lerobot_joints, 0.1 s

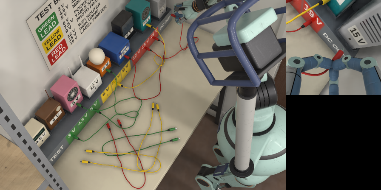R joints 44 40 99 -95 -34 131, 523 -354 124, 67 5 -74, 29 -94 20, 1, tips 0 -10 133, 6 3 131, -8 6 133. Torso joints 287. Base. Camera -164 806 1541, 34 -41 -84, -83 -55 -7
{"j1.pos": 44.1, "j2.pos": 40.3, "j3.pos": 98.8, "j4.pos": -94.6, "j5.pos": -34.2, "j6.pos": 131.5, "grip.pos": 1, "thumb_x.pos": 0.0, "thumb_y.pos": -10.1, "thumb_z.pos": 132.9, "index_x.pos": 5.6, "index_y.pos": 3.1, "index_z.pos": 130.5, "middle_x.pos": -7.6, "middle_y.pos": 5.5, "middle_z.pos": 133.3, "t1.pos": 287.0, "forward.pos": 0.0, "left.pos": 0.0, "turn_left.pos": 0.0}

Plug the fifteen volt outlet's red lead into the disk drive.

{"j1.pos": 41.6, "j2.pos": 42.8, "j3.pos": 96.6, "j4.pos": -88.9, "j5.pos": -30.1, "j6.pos": 131.6, "grip.pos": 0, "thumb_x.pos": 0.0, "thumb_y.pos": -4.9, "thumb_z.pos": 129.2, "index_x.pos": 0.9, "index_y.pos": 1.2, "index_z.pos": 127.6, "middle_x.pos": 0.5, "middle_y.pos": -0.4, "middle_z.pos": 127.1, "t1.pos": 287.0, "forward.pos": 0.1, "left.pos": -0.1, "turn_left.pos": 0.0}
